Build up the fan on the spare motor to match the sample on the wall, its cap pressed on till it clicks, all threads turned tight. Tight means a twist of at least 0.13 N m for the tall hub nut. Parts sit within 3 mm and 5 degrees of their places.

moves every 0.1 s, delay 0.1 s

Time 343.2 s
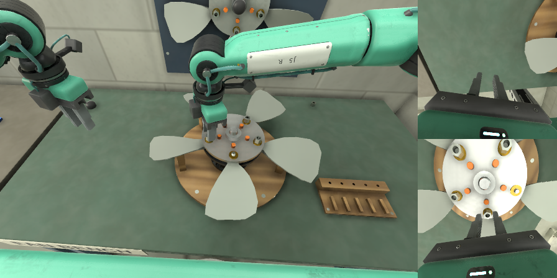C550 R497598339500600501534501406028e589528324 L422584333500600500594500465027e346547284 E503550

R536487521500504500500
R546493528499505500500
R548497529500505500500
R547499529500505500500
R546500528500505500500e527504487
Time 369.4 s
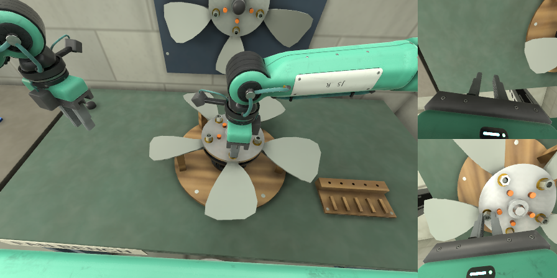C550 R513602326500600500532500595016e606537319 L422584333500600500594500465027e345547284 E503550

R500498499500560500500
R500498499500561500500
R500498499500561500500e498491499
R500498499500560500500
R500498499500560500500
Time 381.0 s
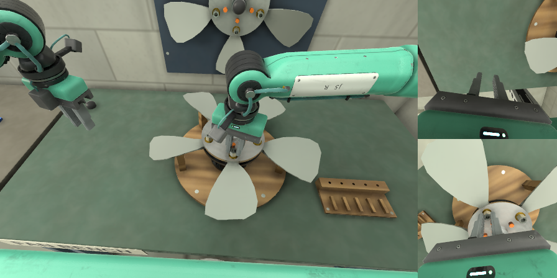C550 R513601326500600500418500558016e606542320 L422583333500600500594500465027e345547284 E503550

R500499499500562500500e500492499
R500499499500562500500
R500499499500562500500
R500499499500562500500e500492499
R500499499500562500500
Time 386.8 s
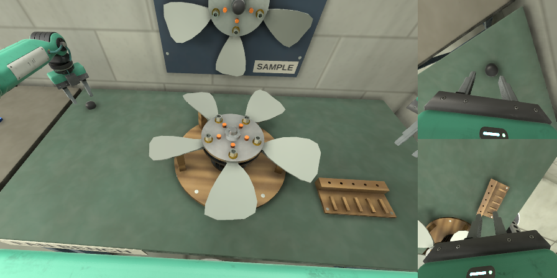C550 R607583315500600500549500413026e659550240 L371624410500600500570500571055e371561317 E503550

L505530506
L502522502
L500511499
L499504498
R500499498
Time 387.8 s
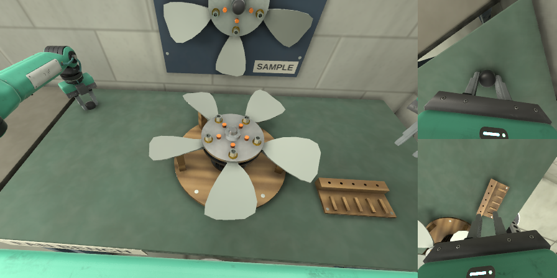C550 R607583315500600500549500413026e659550239 L372634412500600500570500571037e375566319 E503550

L500499498500500500490
L500499498501500500490
hold
L500499499500500500500
hold
hold
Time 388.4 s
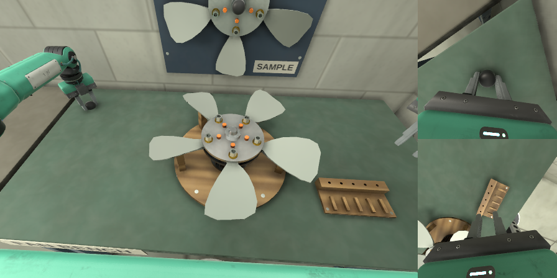C550 R607583315500600500549500413026e659550239 L372634412500600500570500571037e375566319 E503550

hold
hold
L500491499
L501482498
L509468494
L520461489
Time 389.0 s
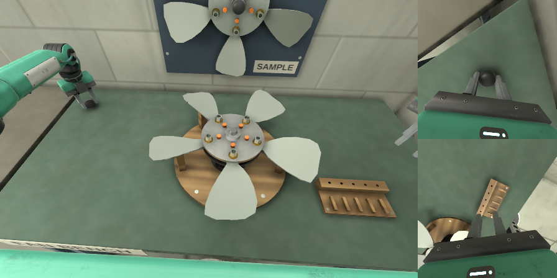C550 R607583315500600500549500413026e659550239 L372630412500600500570500571037e372562318 E503550

L533466483
L544478478
L551486476
L552487476
L552487475
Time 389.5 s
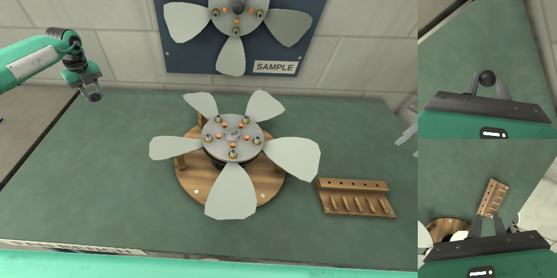C550 R607583315500600500549500413026e659550240 L393616402499600501570500571037e365557312 E503550

L551487475e499493500
L552488475
L552488475
L552488475
L551487475
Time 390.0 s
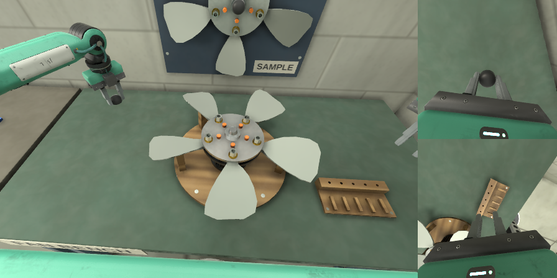C550 R607583315500600500549500413026e659550240 L419610389499600500570500571037e366554313 E503550

L551487475
L552487475
L551487475500500499500e517491514
L551487475
L550487476
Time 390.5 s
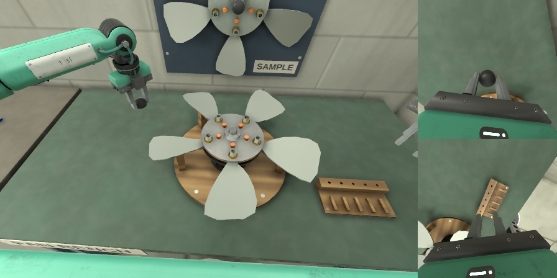C550 R607583315500600500549500413026e659550240 L445604377499600501570500571037e373551319 E503550

L551487475
L550487475
L550487476
L550487475
L551488475
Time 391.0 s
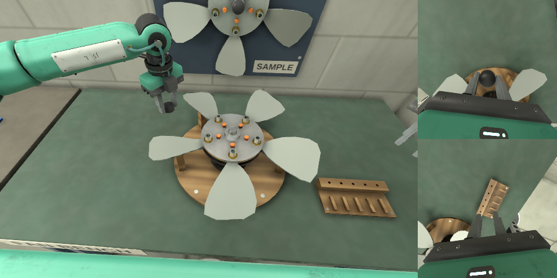C550 R607583315500600500549500413026e659550240 L472597364500600500570500571037e388548328 E503550

L551488475e538491517
L550489475e541491516
L550489475e541491514
L550489475e545493513
L550488475e547493511
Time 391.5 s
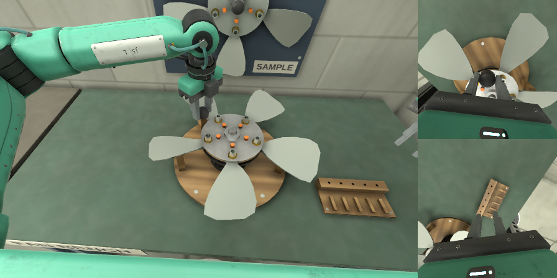C550 R606584315500600500549500413026e658550240 L498592351499600500570500571037e409543336 E503550

L547490476e544492508
L529498485
L510505494
L498507499
L497504500
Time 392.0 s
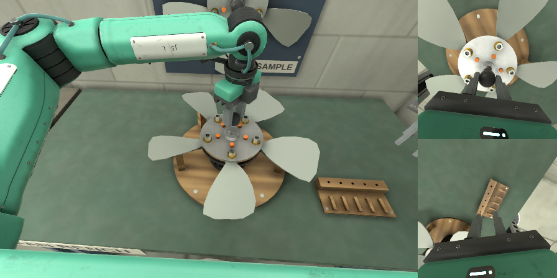C550 R606583315500600500549500413026e658550240 L514591343499600500570500571037e420541338 E503550

hold
L500500499
hold
hold
L498499499
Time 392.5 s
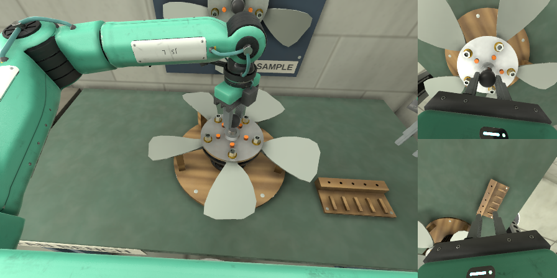C550 R606583315500600500549500413026e658550240 L514592344500600500570500571037e421542338 E503550

hold
L498499499
L497499499
hold
hold
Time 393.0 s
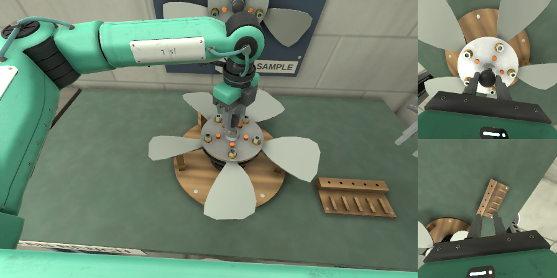C550 R606583315500600500549500413026e658550240 L513592344500600500570500571037e420542338 E503550

hold
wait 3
L501510498
L503519498
L502519498499500500500
L500510500
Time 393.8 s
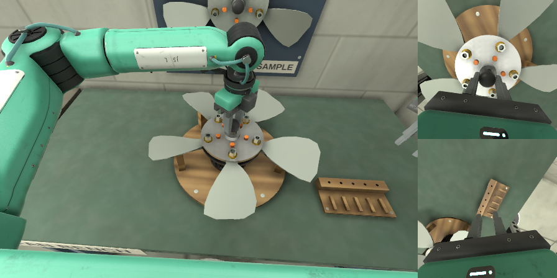C550 R606583315500600500549500413026e658550240 L514597343500600500570501571037e421545338 E503550

L499506499
L499505499
L499506498
L499506499
L499506499
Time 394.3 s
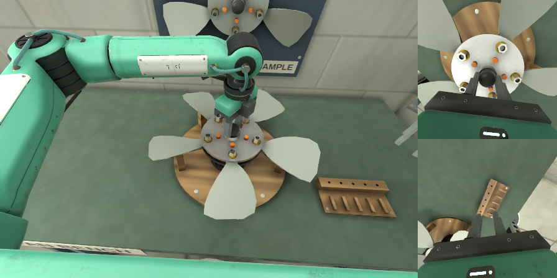C550 R606583315500600500549500413026e658550240 L514600343500600500570500571037e421547339 E503550

L499509499
hold
hold
hold
L499503499
L499498498
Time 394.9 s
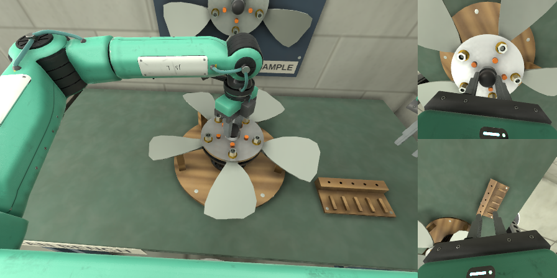C550 R606583315500600500549500413026e658550240 L515601344500600500570500571037e421547339 E503550

L499497498
hold
hold
hold
hold
L499496498500500499513
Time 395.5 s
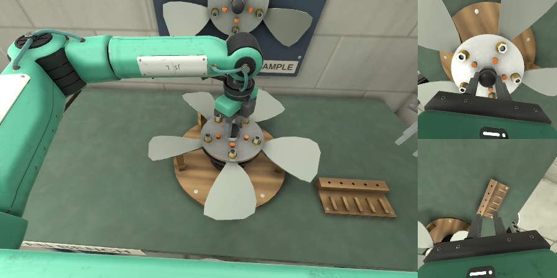C550 R606583315500600500549500413026e658550239 L514600343500600500570500571037e421547338 E503550

hold
L498498499500500500500
hold
L499497500
L499483499
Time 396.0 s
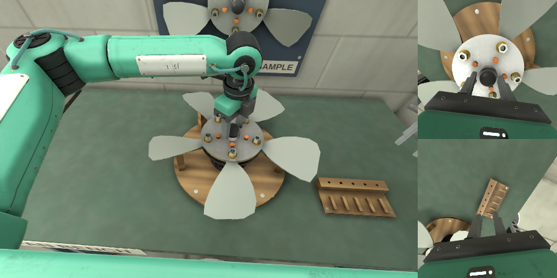C550 R606583315500600500549500413026e658550240 L514600343500600500570500571050e421546338 E503550

L496470498500500500506
L478471496
L458479494500500500512
L446485494
L444486493500500500506
